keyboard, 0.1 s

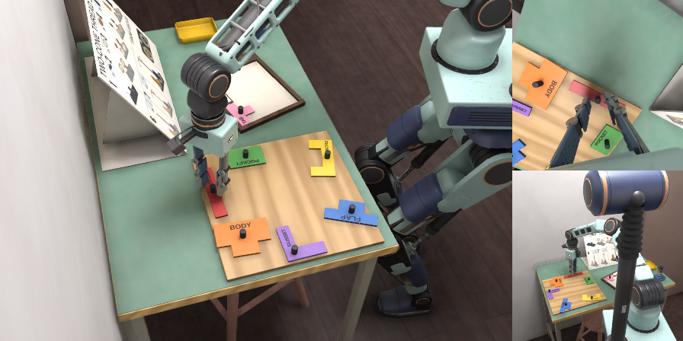R -79 931 780, 0 100 -1, -87 0 50, 34. Base. Camera 980, 1 75 66, 100 -1 0

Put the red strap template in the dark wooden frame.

> f1 w1 x34
